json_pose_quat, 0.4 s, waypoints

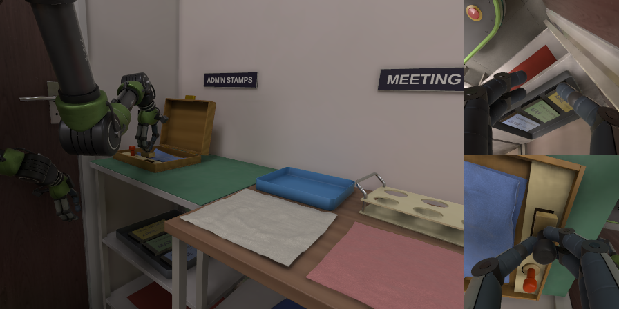R 496 123 859, -2 6 -100, -95 -30 0, 5, tips 0 -12 145, 12 11 147, -12 9 146. L 274 251 621, 32 -2 -95, 64 74 21, 36, tips 0 27 145, 12 -26 147, -12 -26 146. Camera -71 -728 1052, 77 60 -21, 62 -78 5
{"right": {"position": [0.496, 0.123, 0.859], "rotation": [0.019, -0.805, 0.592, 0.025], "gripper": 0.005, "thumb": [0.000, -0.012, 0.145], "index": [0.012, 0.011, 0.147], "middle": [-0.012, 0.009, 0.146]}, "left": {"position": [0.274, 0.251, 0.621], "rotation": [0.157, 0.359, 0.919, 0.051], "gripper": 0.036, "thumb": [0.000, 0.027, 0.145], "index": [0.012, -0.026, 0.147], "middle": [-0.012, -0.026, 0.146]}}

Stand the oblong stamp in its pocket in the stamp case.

{"right": {"position": [0.496, 0.123, 0.854], "rotation": [0.020, -0.805, 0.592, 0.026], "gripper": 0.000, "thumb": [0.000, 0.001, 0.141], "index": [0.012, -0.002, 0.142], "middle": [-0.012, -0.001, 0.142]}}
